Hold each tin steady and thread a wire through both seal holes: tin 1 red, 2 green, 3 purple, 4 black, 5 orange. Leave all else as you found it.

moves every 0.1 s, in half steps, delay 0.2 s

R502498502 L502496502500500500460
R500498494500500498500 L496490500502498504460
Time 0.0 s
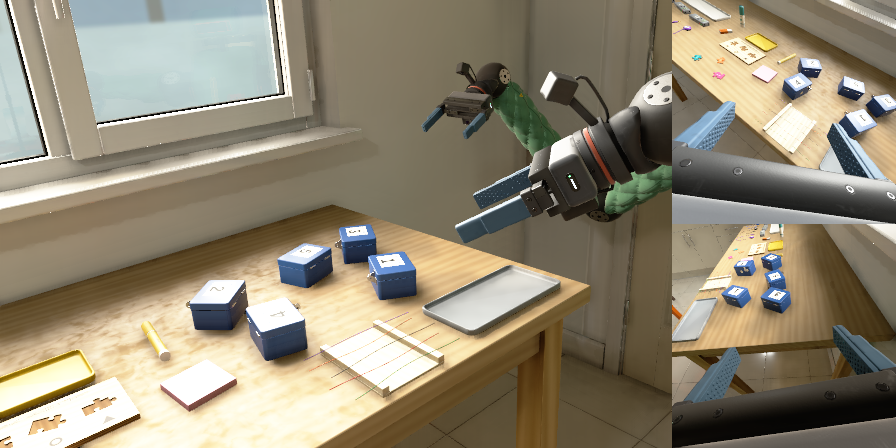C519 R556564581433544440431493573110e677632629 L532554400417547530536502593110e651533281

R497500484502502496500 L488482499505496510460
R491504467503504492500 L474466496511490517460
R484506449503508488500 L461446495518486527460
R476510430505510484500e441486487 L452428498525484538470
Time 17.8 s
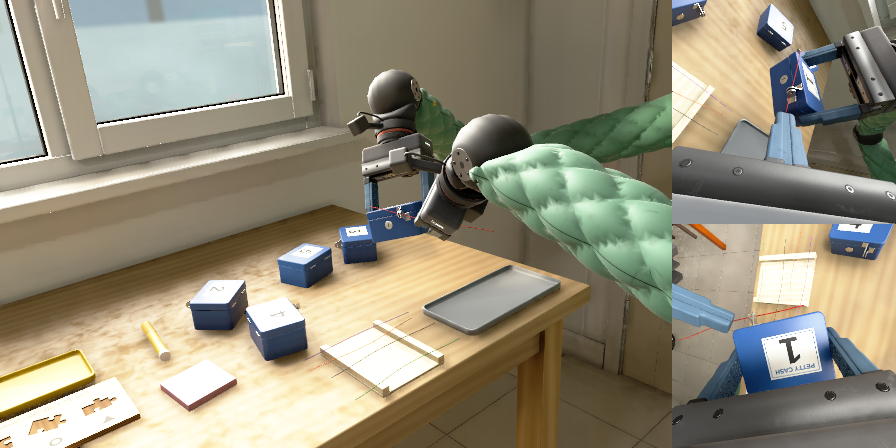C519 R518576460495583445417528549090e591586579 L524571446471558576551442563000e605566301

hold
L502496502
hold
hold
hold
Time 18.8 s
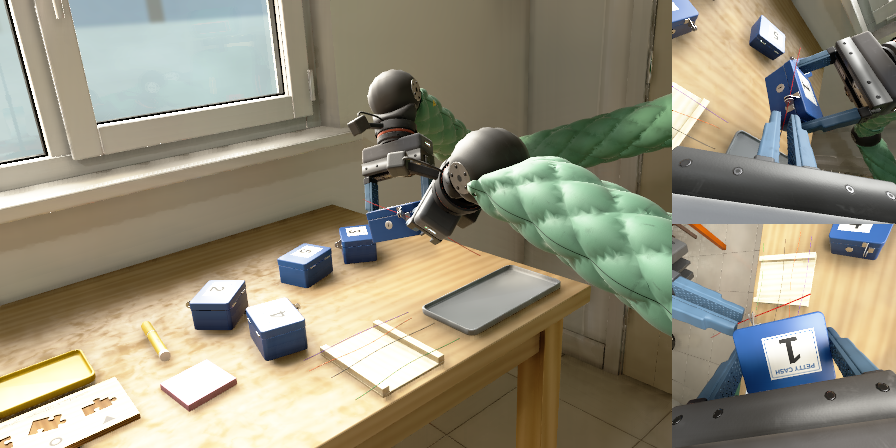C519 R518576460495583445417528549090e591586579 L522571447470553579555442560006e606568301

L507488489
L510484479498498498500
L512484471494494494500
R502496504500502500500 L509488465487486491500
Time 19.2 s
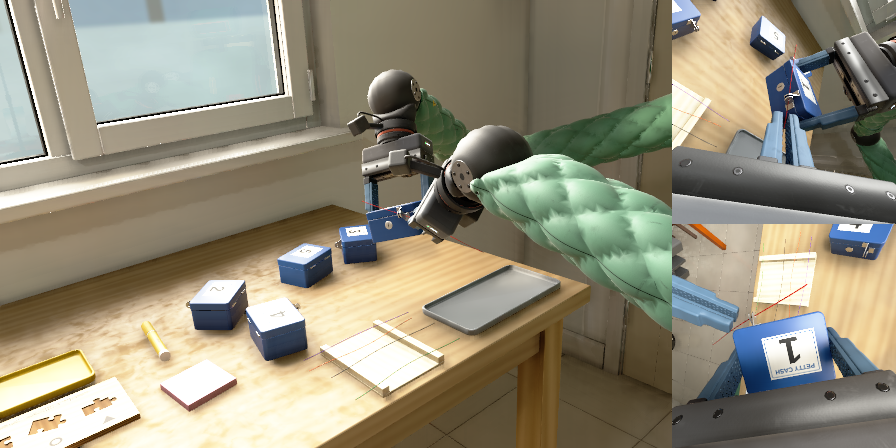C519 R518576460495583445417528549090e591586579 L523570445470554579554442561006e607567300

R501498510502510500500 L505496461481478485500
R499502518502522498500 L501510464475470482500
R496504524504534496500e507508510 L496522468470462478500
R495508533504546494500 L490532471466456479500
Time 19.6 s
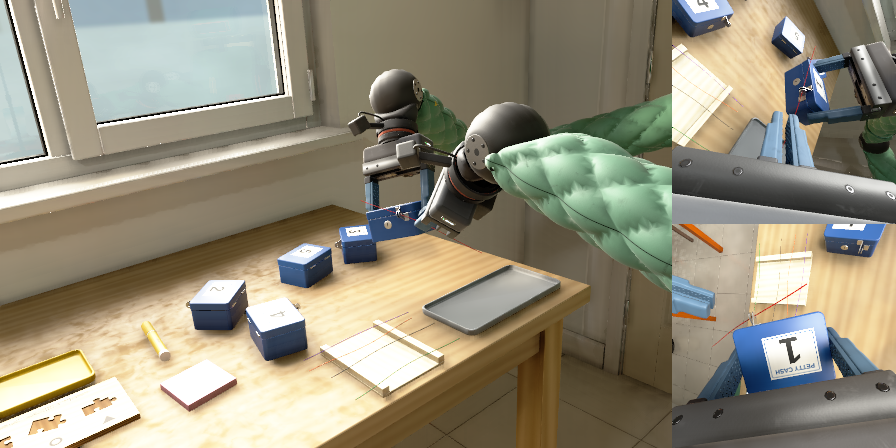C519 R517576461493584446420528553090e591585580 L524569437466564569542445572006e610563297

R491510541505556492500 L490536469464454479500
R492512547505562492500 L490538469465450483500
R493512545503562490500 L492538469467448489500
R493512545501562490500 L492540469465448495500
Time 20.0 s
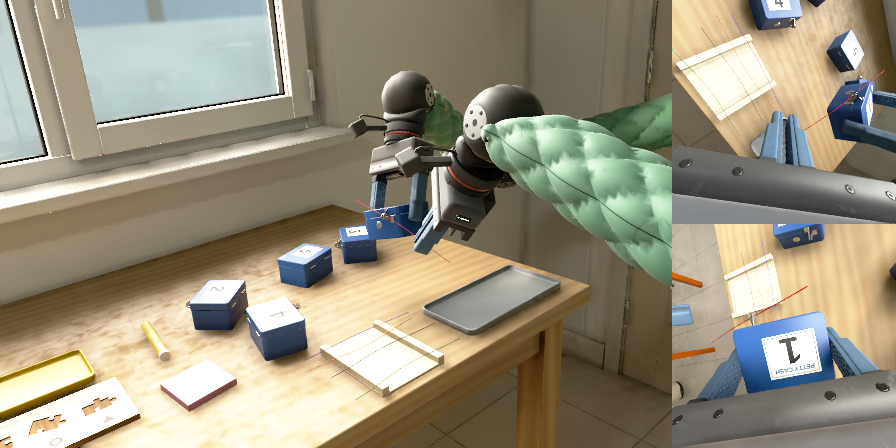C519 R515579468479586454445529579090e594586585 L522576431460583539508461592006e603563302

R493514545501560490500 L492542469466448499500
R495522539501554492500e506518500 L492544469468446502500
R495536535499546492500e510528499 L492548469468446506500
R498552522500532494500 L492544473469452510500
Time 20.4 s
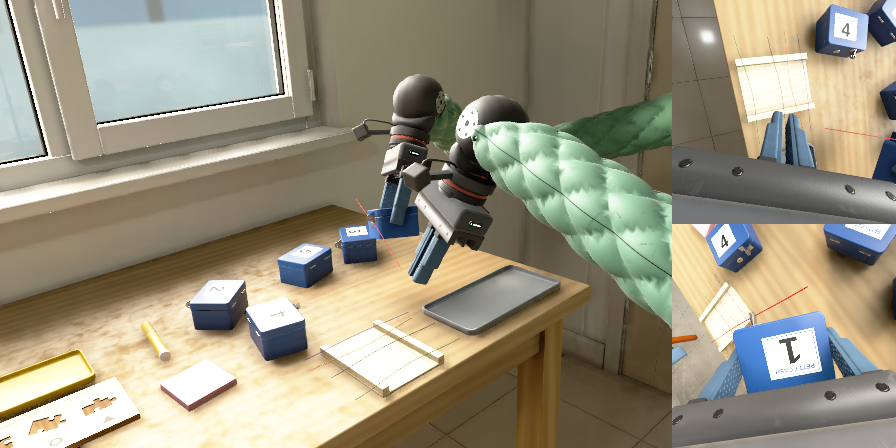C519 R514582476469588465482531593090e596586590 L519584424455589507475480595006e593566309

R499566516502520496500 L494538476473458512500
R502572506506510498500 L496530480479466510500e470514532
R504564500510504499500 L499520486485476507500e478500522
R504548496516500501500 L501508492490486505500e485496513
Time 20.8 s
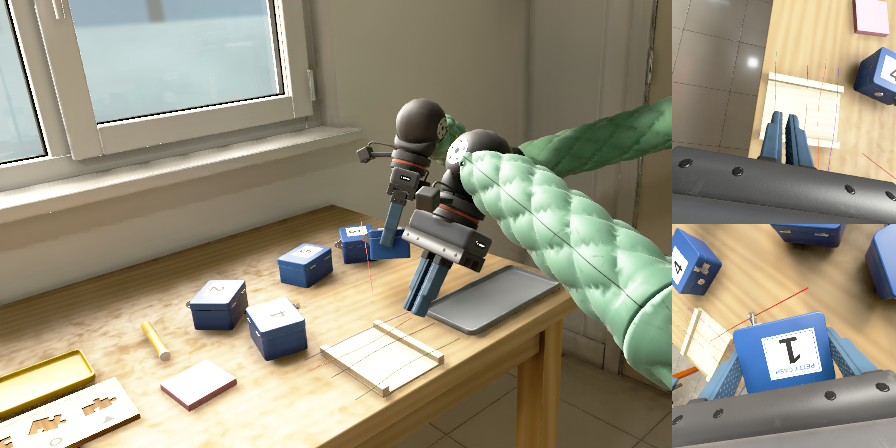C519 R513593482465590474508530595090e599592591 L517594418453584472444496583006e586570317

R504534494524500498500
R502522494530500498500 L502498502
R500510494528500498500
R502506496522500498500
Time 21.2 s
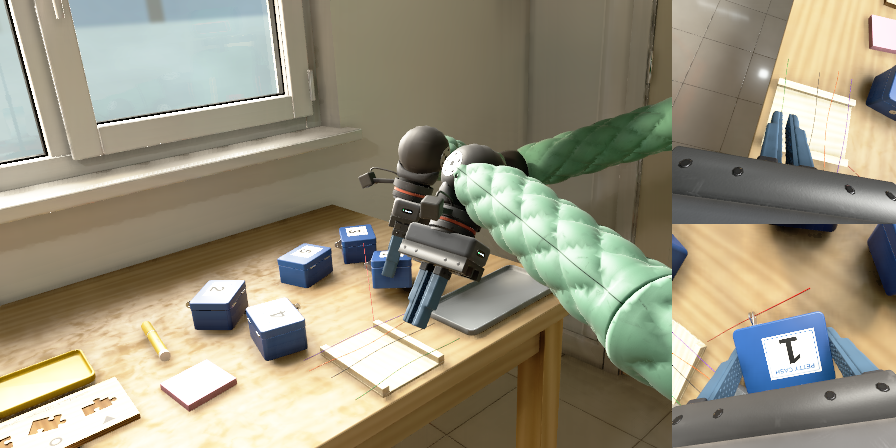C519 R513606481466593488510516598090e598594588 L517597416454580461434500575006e583569320

R502502498516500499500
R502500500510500499500
hold
L502496502
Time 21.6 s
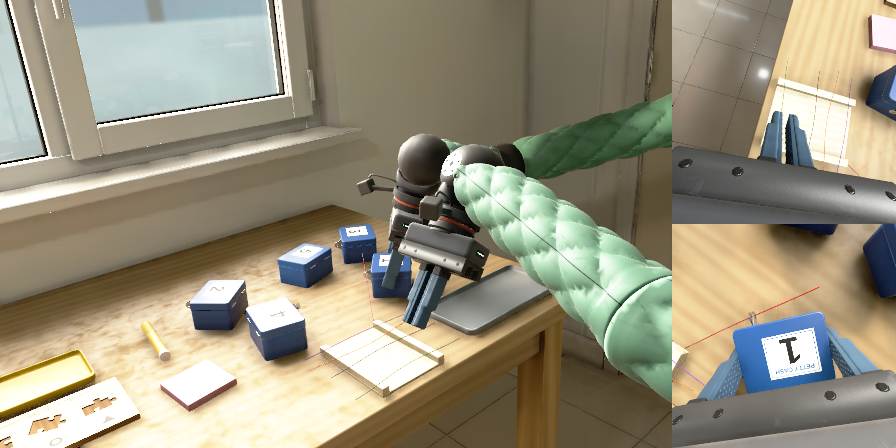C519 R512608480467594503510501599090e594588583 L517597416454580461435500576006e583570320

hold
hold
hold
R502498502500500500520 L502496502500500500507
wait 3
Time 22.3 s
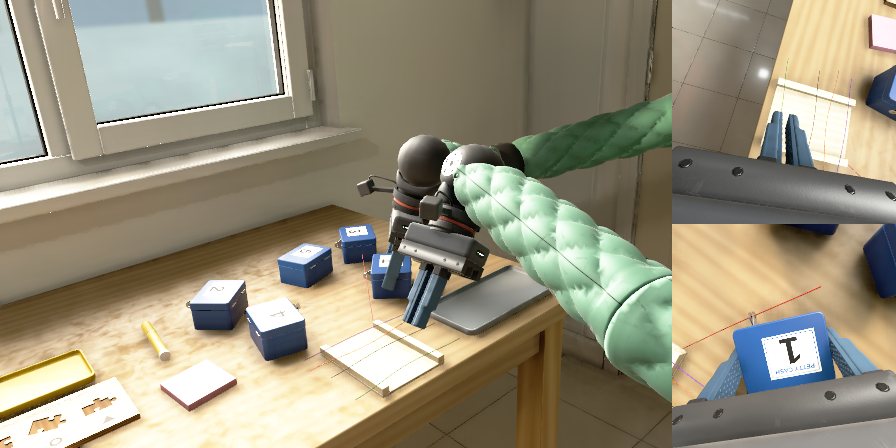C519 R512608480467594504510500599090e593587583 L517597416454580461435500576006e583570320

R504496500
hold
R504490500
R506482502
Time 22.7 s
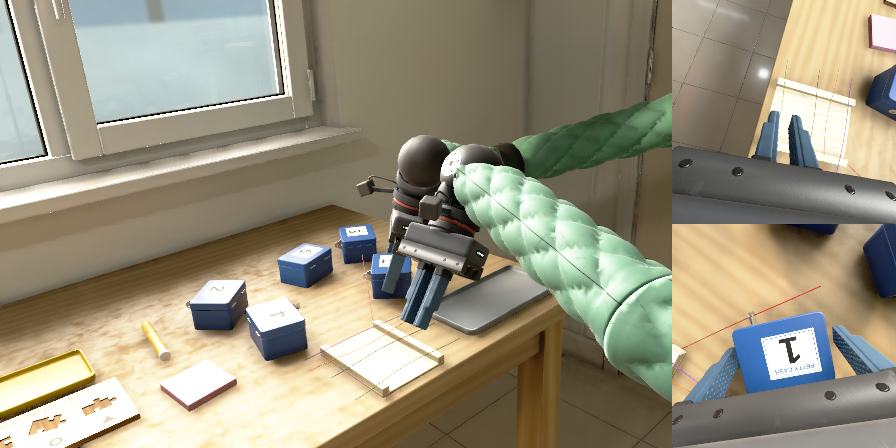C519 R512608480467594504510500599110e593587583 L517597416454580461435500576013e583570320

R508468499
R506454498500500502500
R491448493500502504500
R469448486500502506500
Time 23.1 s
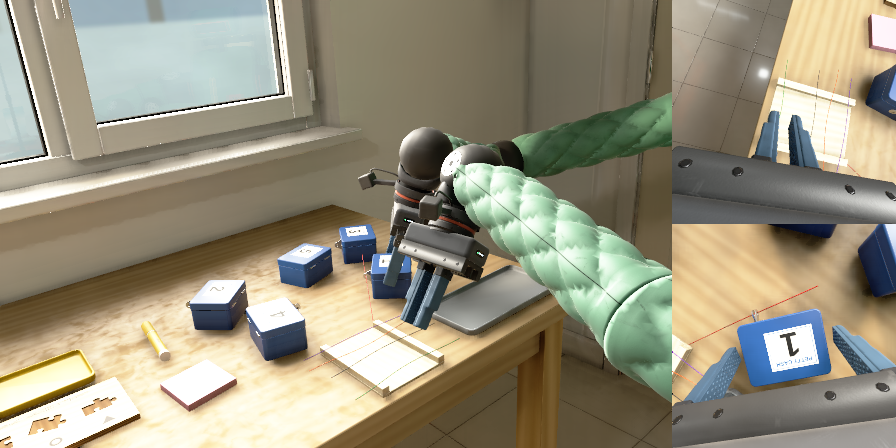C519 R513604480467594504510500599110e593586583 L517597416454580461435500576013e583570320

R442454480501502510500
R418466476501502514500
R404478475501502516500
R394482474501502516500
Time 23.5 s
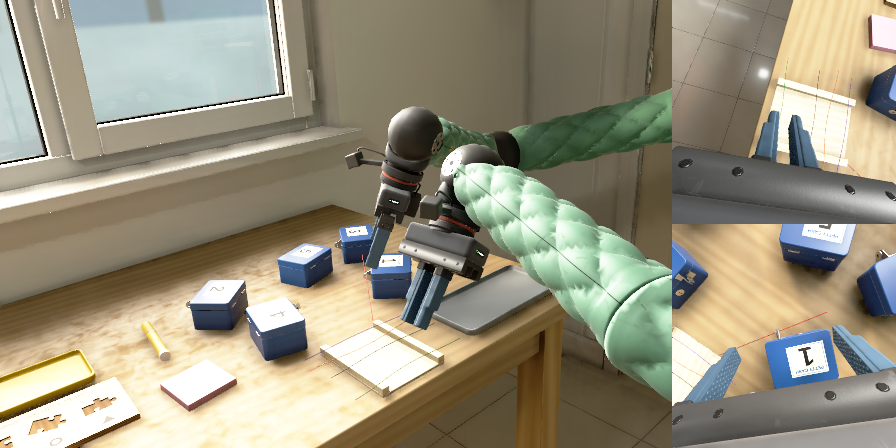C519 R504594476462592505512500599110e589579578 L517597416454580461435500576013e583570320

R394488474501502516500
R394490472503502518500
R392496472503502518500
R391498470501502518500
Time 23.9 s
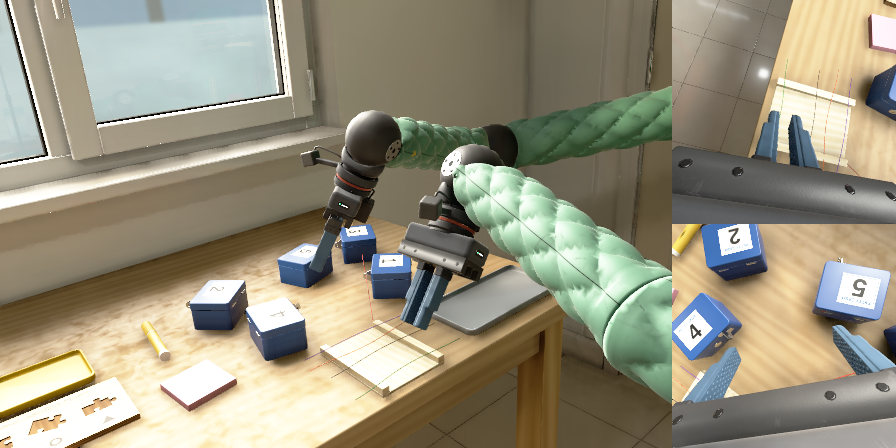C519 R481592470453588507513500599110e583572566 L516597416454580461435500576013e583570320

R400504474501502518500
R412504479501502516500
R432502483501502512500
R455500489499502510500
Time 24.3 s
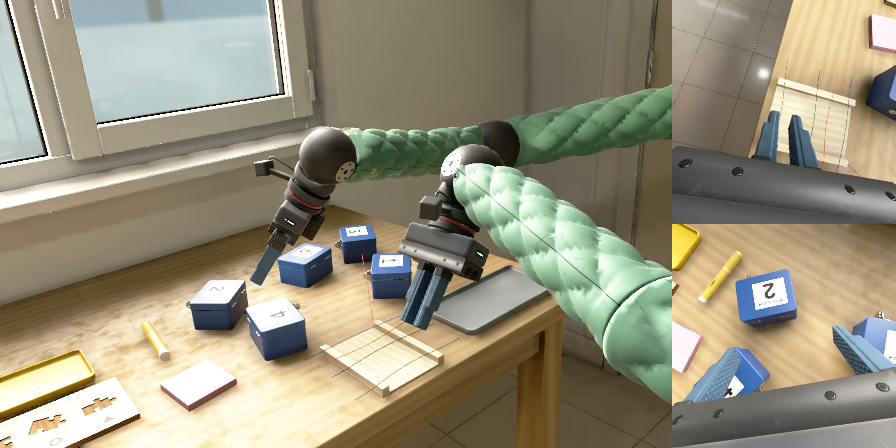C519 R458593464443582509515499599110e579567550 L516597416454580461435500576013e583570320

R475498494
R492498501500500504500
hold
hold
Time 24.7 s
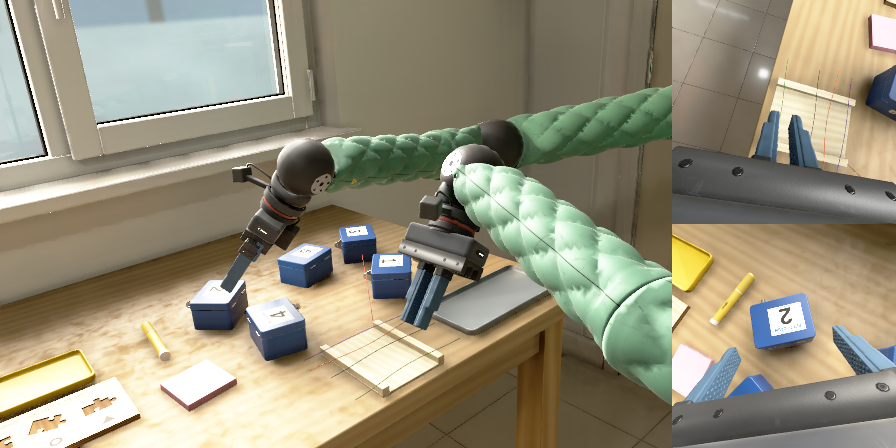C519 R449593462440579510516500599110e577565540 L517597416454580461435500576013e582570320

hold
R498502502 L500504500
R492510503 L498512498500496500500e498494500
R484520501 L495522492500494500500e498486500
R476528502 L491530491500492500500e500496498
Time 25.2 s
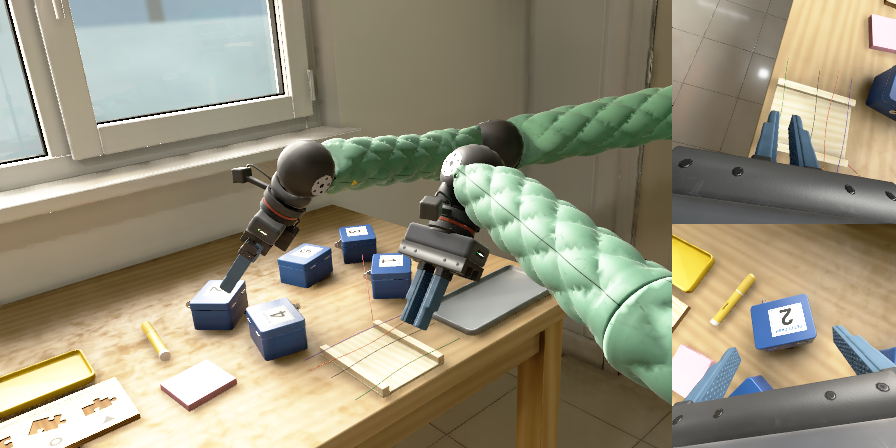C519 R449594462439579510516500599110e577565540 L516598416454580461434500576013e583570320

R470536504 L489540487500492500500
R466542507 L489542487500494500500
R472536506 L491534491
R480526506 L493524492500498500500
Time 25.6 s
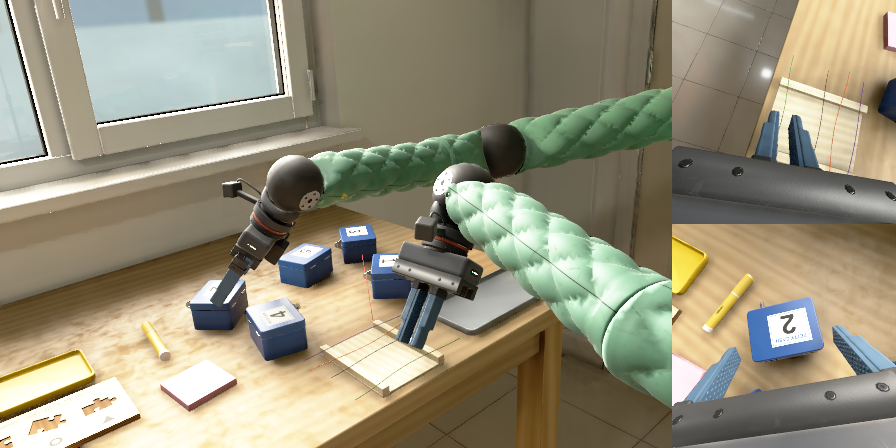C519 R443600463439579510516500599110e577567535 L514605413457580458430500572013e583568320

R486514505 L498514496
R494506502 L500506500
R500500502
R502498502
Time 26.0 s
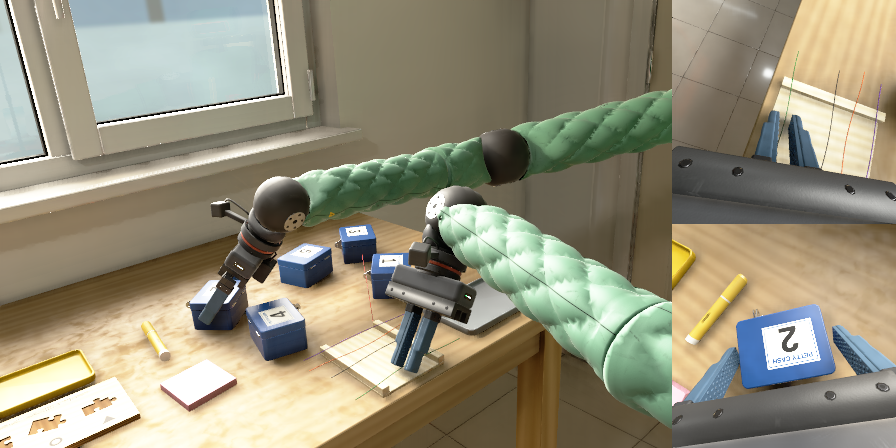C519 R438607464439579510516500599110e577568529 L512611412458580457429500571013e584571319

hold
L502498500
R504496502500500500460 L502498500500500500487
R504496502500500500460
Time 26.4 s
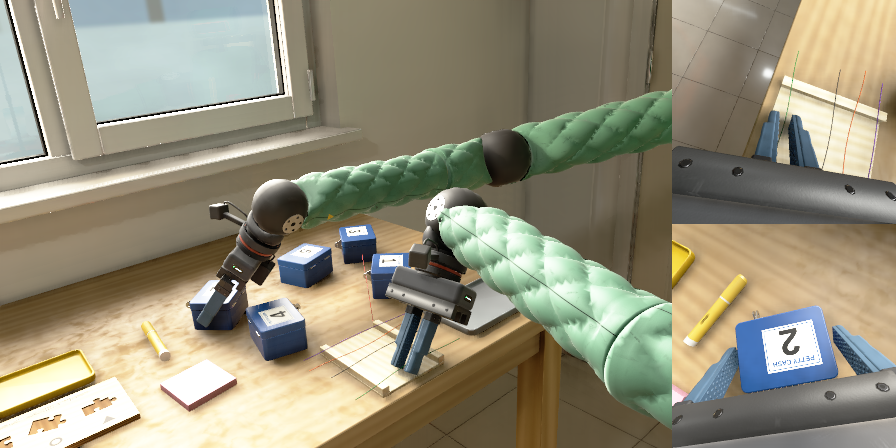C519 R437608464439579510516500599110e577568528 L512611412458580457429500571013e584571319

R504496502500500500460
R504496500500500500460
R504494500500500500490 L502496500
R504484502500500500490 L502488500
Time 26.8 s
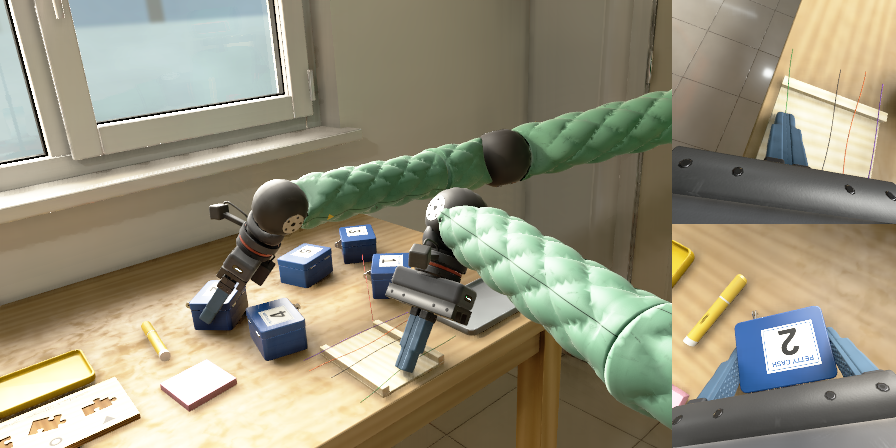C519 R437608464439579510516500599090e577568528 L512611411458580458429500571000e584571319

R504472502500500500490 L502474502
R504452502498498500500 L502454504502504498500
R510436499498496500500 L502440506506510496500
R522428498500488498500 L505428510513518489500
R538430493500476494500e500490520 L507424513521528484500
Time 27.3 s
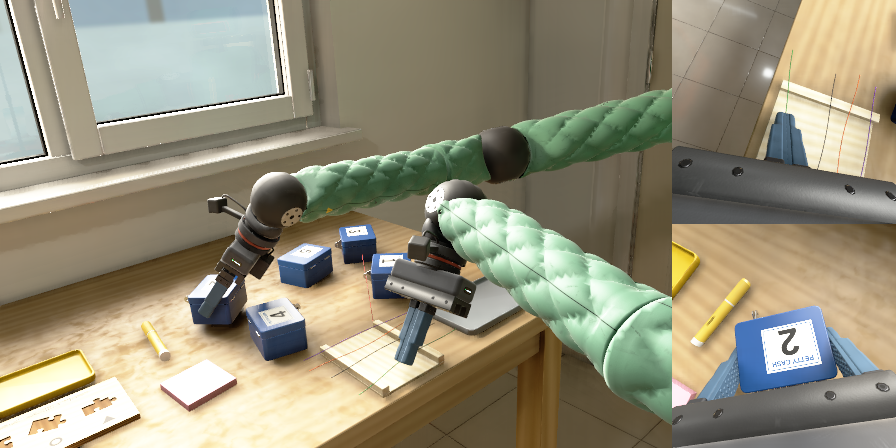C519 R437604463439579510516500599090e577566529 L512607412458581458430500571000e584569319

R555440488497462490500e501504538 L507424515527538480500
R571450484495452488500e504514552 L508428519530544478500
R583458483493444487500 L508432521535548481500
R589462481493440485500 L510432521537550485500
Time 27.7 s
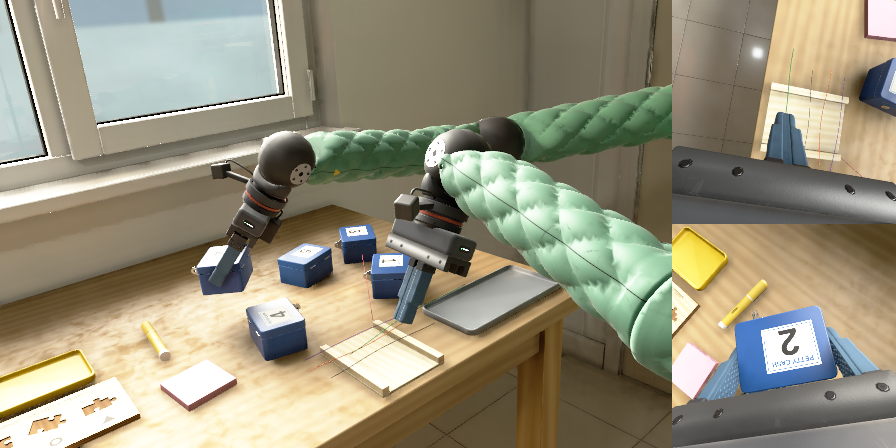C519 R445590462442581499499500600090e577563539 L513592414461589478445496584000e588563314

R593464479491438485500 L510432521537550487500
R595464479489438483500 L510434521539550491500e528490476
R593464481487438483500 L510438523542550497500e528494478
R593464481487438485500 L510438521542548501500e527500480
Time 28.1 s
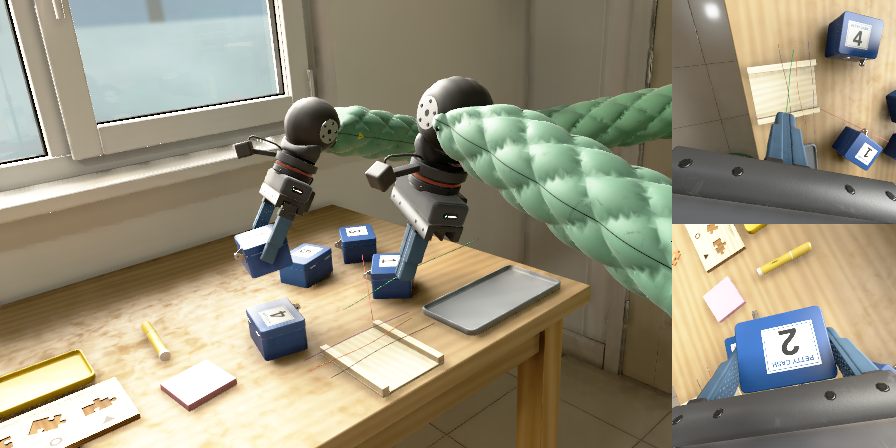C519 R460583458453585476463506593090e579567553 L514580418469595510472481594000e594559307

R585466481487444487500 L506446522538542503500
R571472486487454487500 L498452522537538505500
R550480492489468491500 L488468525529530506500
R534486495494478494500 L478482524520520504500
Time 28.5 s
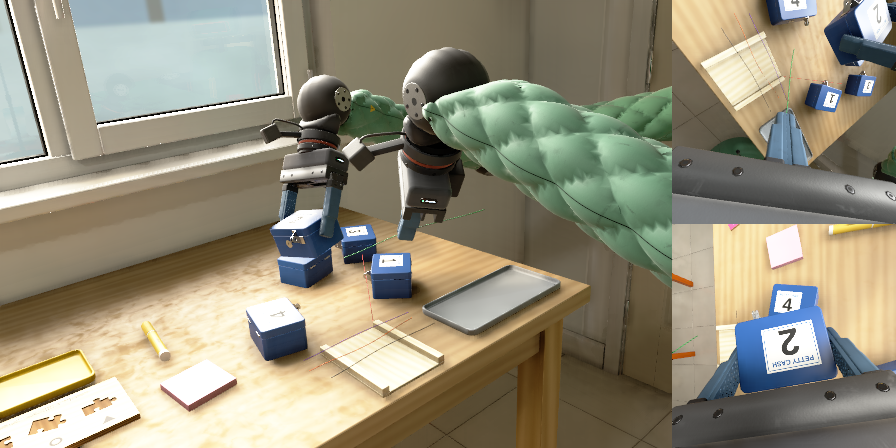C519 R481576453482586452426520564090e581571559 L516566423483585549509452587000e601557303

R520492498496488496500 L474494524510510501500
R510494499 L477500520504504500500
L485502513
L492500507
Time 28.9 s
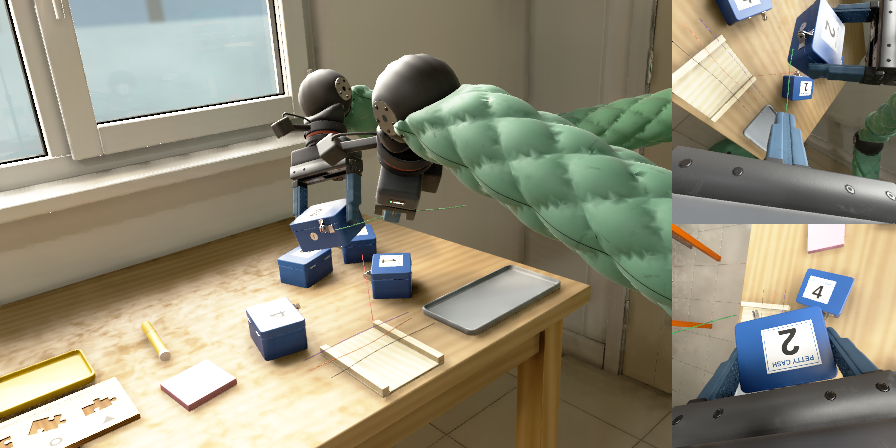C519 R489573452495583445417527549090e581572559 L512562427490576564523439576000e598560305

hold
R502496502
hold
hold
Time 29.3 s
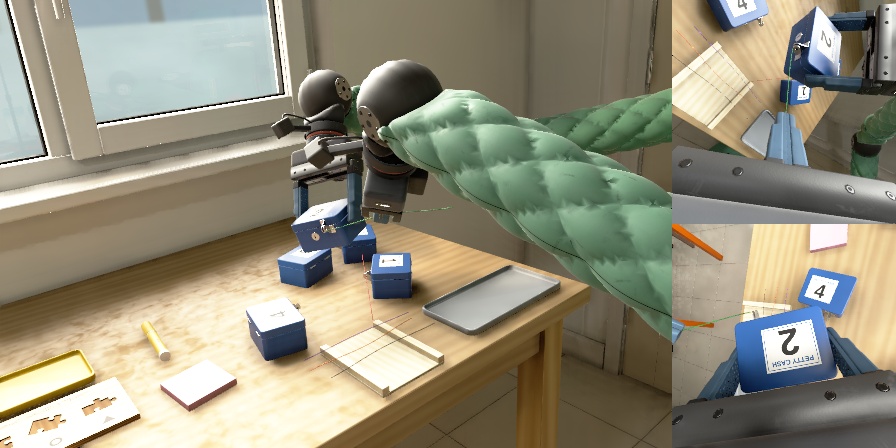C519 R489573451495583445417527548090e581573559 L509563429491576565524439575000e596561307

L504496506
L505494510
L505494510
L505496508
hold
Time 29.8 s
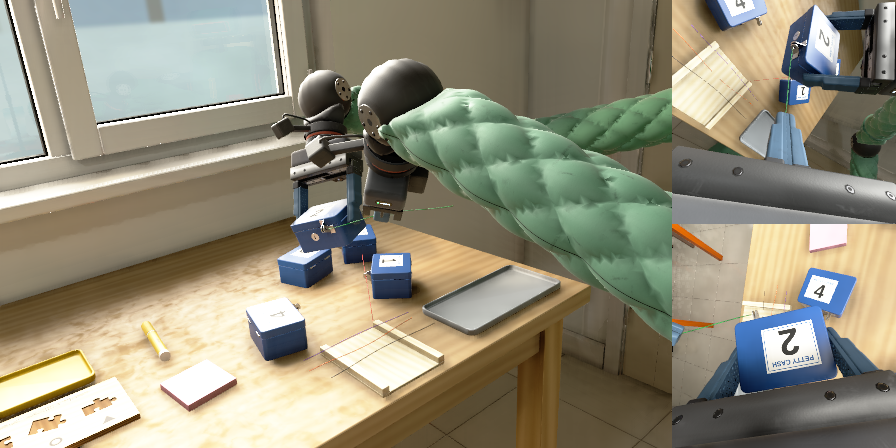C519 R489573451495583445417528548090e581573559 L509562430491576565524439575000e595561307

L500496502
L498498504
L494498506
L491500509
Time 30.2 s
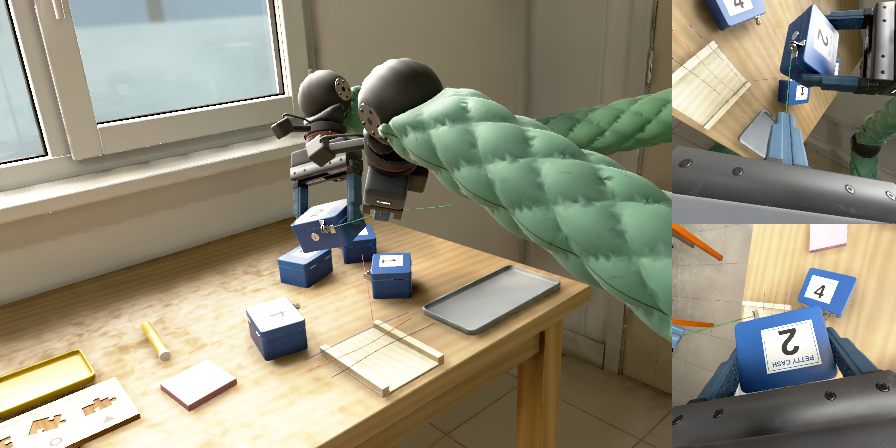C519 R489573451495583445417528548090e581573559 L509562431490576564524439575000e595561307

L489502509500500502500
L489508509505498508500
L489512509507498515500
L485516511512496523500
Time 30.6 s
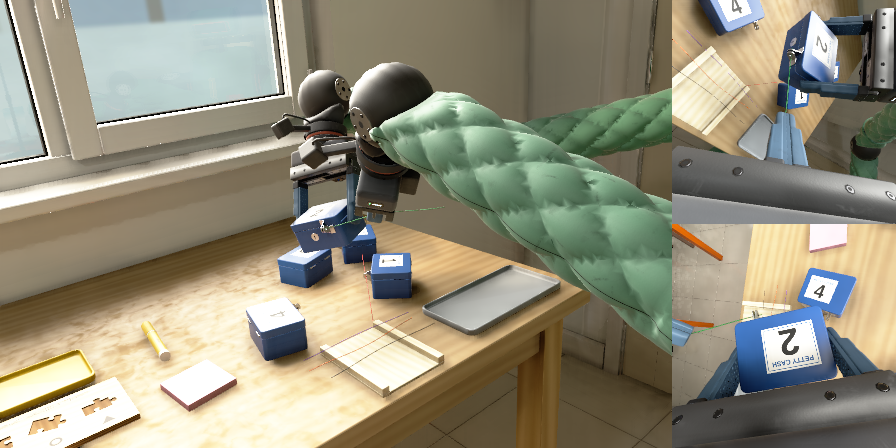C519 R489573451495583445417528548090e581573559 L506564432490575565524439575000e593562309

L481518516514496525500
L477516518514496527500
L475512518512496527500
L477508514512496525500
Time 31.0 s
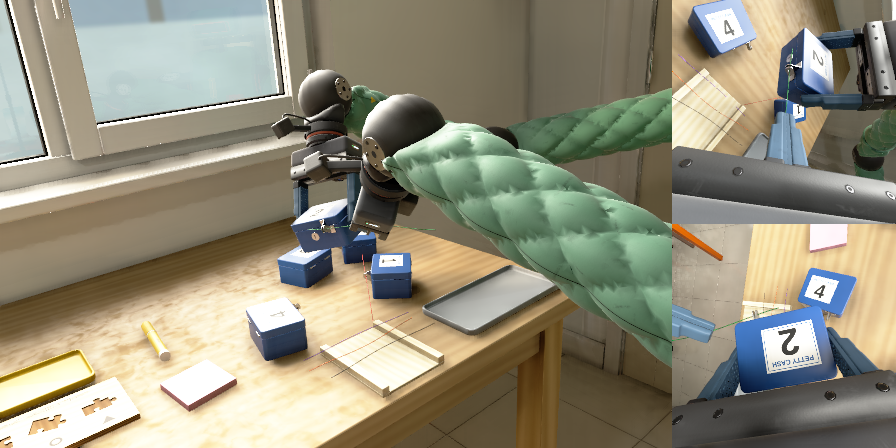C519 R489573451495583445417527548090e581573559 L502568435477567571532437570000e596565307

L477504512514496523500
L481502512512496521500
L487500511507496517500
L495498508505498510500
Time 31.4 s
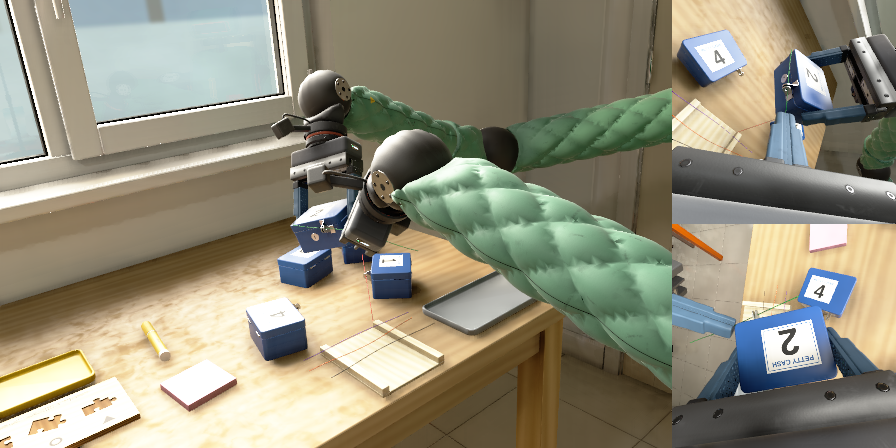C519 R489573451495583445417528548090e581573559 L497570437464555575542437566000e599568305

hold
hold
hold
L502496502500500500510
L502496502500500500508
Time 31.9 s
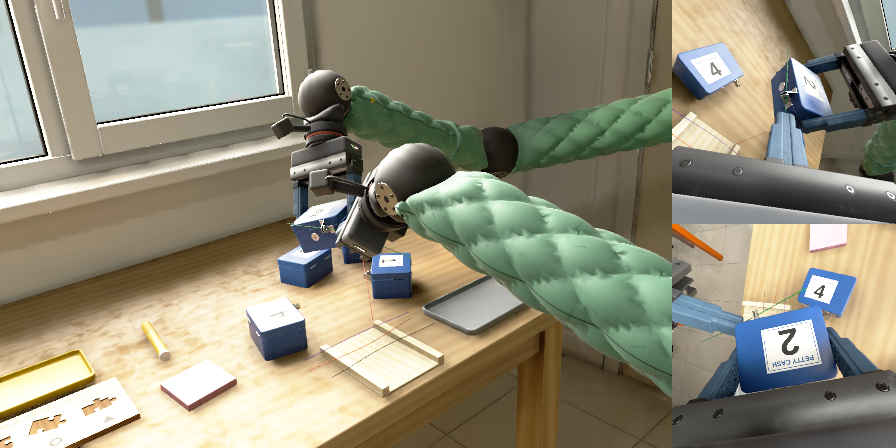C519 R489573451495583445417528548090e581573559 L495571439460550577545438564000e600569305

hold
hold
L506494498
L509490489
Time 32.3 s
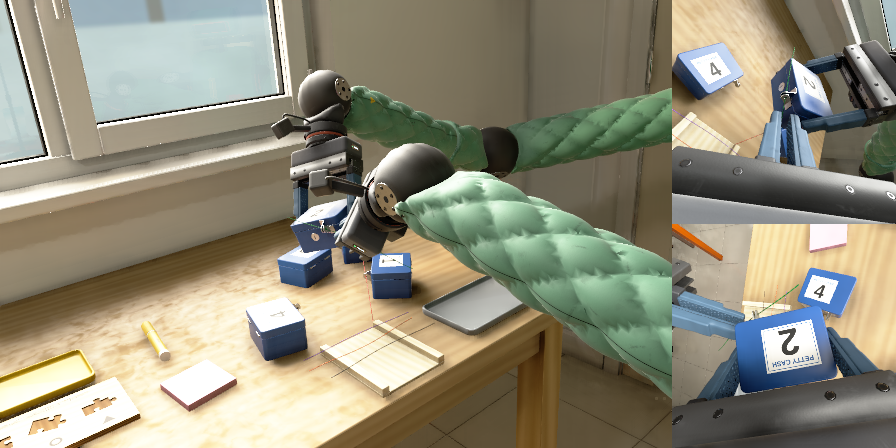C519 R489573451495583445417528548090e581573559 L495571439460550577544438564009e600569305

L513486481498498498500
L516484477494494494500
R498496502500504500500 L516490479487486491500
R488498505498510500500 L515500485479478486500
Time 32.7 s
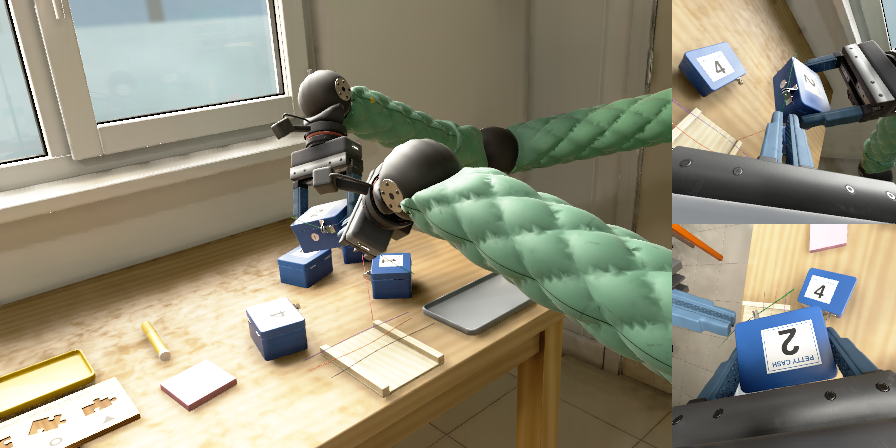C519 R489573451495583445417528548090e581573559 L497569436460552576543438565006e602568303

R471502510498520502500 L512516497472470480500
R453506516496532502500 L506528506466462477500
R437510519494544502500e499510484 L505538512462456477500
R424512524494554504500 L503540514462452481500
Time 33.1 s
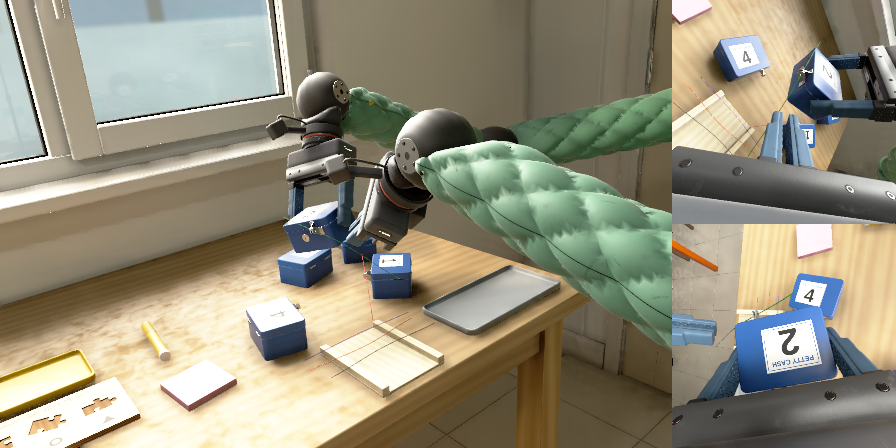C519 R484574453489583445422528557090e582573559 L499571433455568558522446581006e600565304

R416512525494560504500 L503544512461450487500
R416510527494562506500 L505546510463450491500e429508570
R418512524496562506500 L507548511463450495500
R418512524497562508500 L507550511462448501500
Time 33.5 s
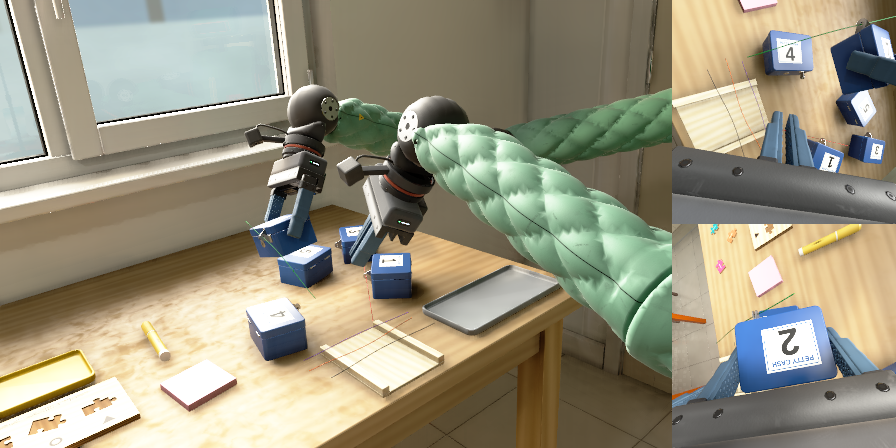C519 R469577457470581449445529579090e581573558 L499580435451584525490466594006e587565315

R419514522497560508500 L505550512464452505500
R422516524497560508500 L505546512468456506500e444514577
R433524521498552506500 L507536510474466506500e457498560
R449538516500542506500 L506522506482478503500e469490543
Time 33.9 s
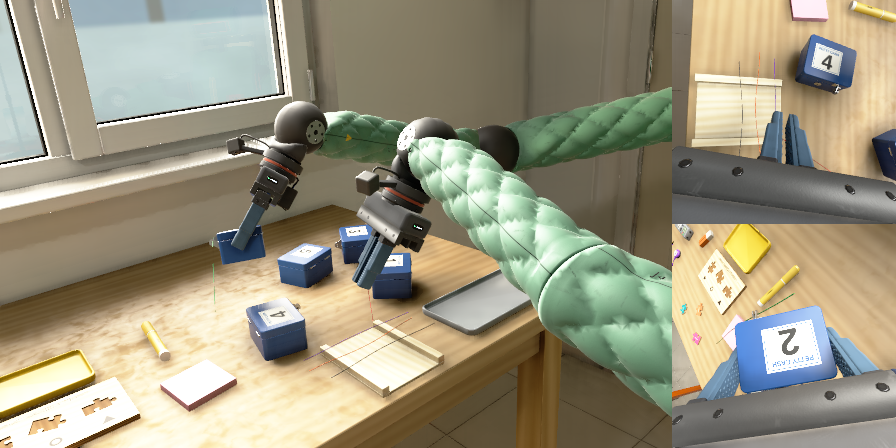C519 R449582462445577469488530595090e580570553 L500592437450584480452492588006e573568330

R467554511500530504500 L504508504490486503500e482490523
R482566505502518504500 L504502504e489500517
R494566502506508502500 L502498502
R500560498510502499500
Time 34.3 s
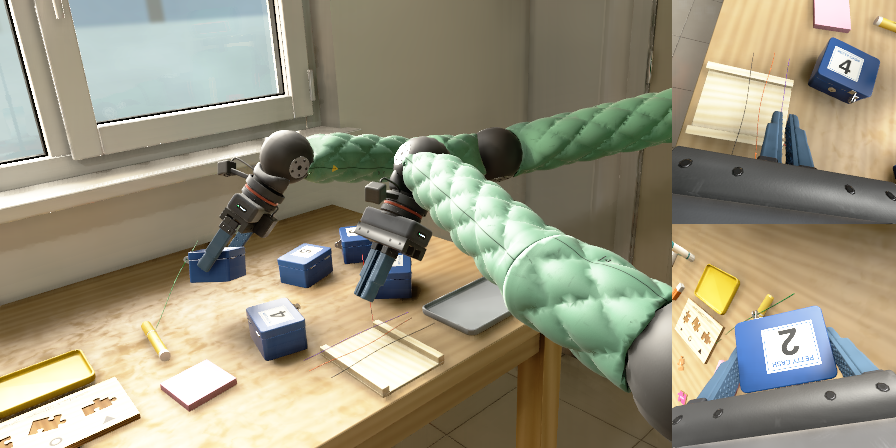C519 R439590465437576484512531594090e579570544 L500597438452580464440499580006e567565339

R502546496518500499500
R504532494524500496500
R504516494528500496500
R504510494528500496500
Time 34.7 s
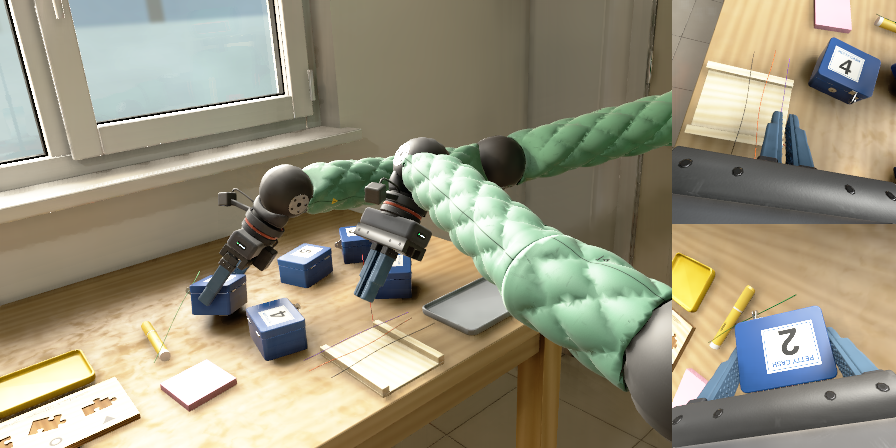C519 R437604465436577492515523596090e579573539 L500597438452580464440500580006e567565339

R504502498522502496500
R504500500516500497500
R504498500508500499500
hold
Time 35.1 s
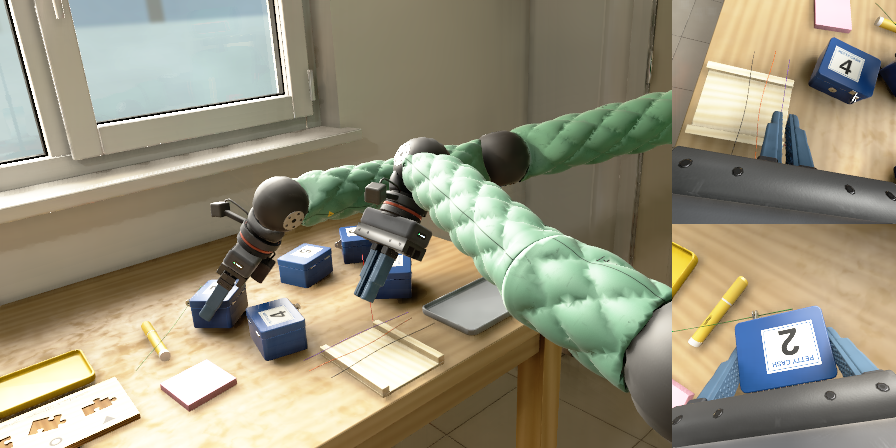C519 R437608464439579508516502599090e578569530 L500597438452580464440500580006e567565339

hold
hold
L502496502
R504496502500500500520 L502496502500500500507
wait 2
